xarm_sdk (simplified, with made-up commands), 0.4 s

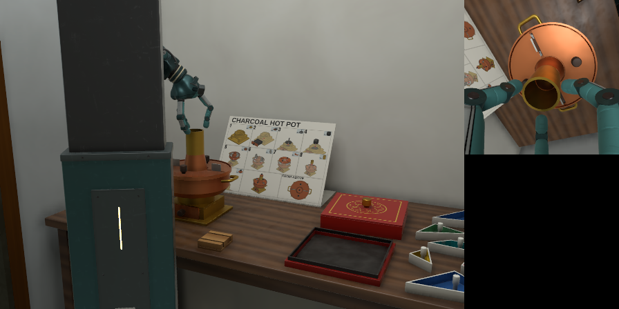R 296 -165 290, 5 -17 -98, -2 98 -17, 61, tips 0 -39 153, 34 20 152, -34 20 152. Base. Camera -1178 -171 542, 97 -8 -23, -8 -100 0
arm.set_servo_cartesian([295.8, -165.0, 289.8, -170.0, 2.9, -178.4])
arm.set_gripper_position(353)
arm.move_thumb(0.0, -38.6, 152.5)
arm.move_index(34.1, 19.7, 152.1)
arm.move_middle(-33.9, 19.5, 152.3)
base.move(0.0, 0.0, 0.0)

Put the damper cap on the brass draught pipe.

arm.set_servo_cartesian([298.1, -98.6, 307.7, -177.0, 5.1, -173.3])
arm.set_gripper_position(220)
arm.move_thumb(0.0, -26.3, 152.5)
arm.move_index(23.8, 13.5, 152.1)
arm.move_middle(-23.6, 13.4, 152.3)
base.move(-0.1, 0.0, 0.0)
